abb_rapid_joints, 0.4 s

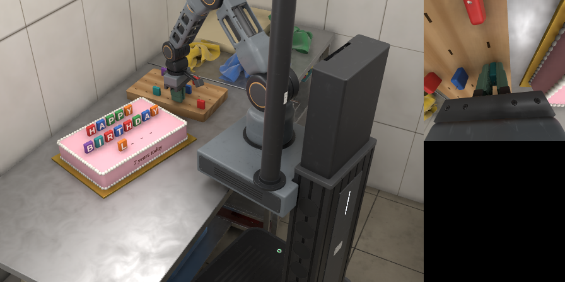R joints 7 37 111 0 32 -19, 485 -49 55, 0 0 -100, -20 98 0, 11. Torso joints 540. Base. Camera -643 1088 1082, 52 -60 -61, -76 -65 0
MoveAbsJ [6.7,37.5,110.6,0.4,31.8,-18.9], vmax, fine, tool0;
g_MoveTo 11.4;
Set_torso [539.7];
Set_base [0.0,0.0,0.0];

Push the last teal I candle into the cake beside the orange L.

MoveAbsJ [6.7,35.1,110.9,0.4,33.9,-18.8], vmax, fine, tool0;
g_MoveTo 0.1;
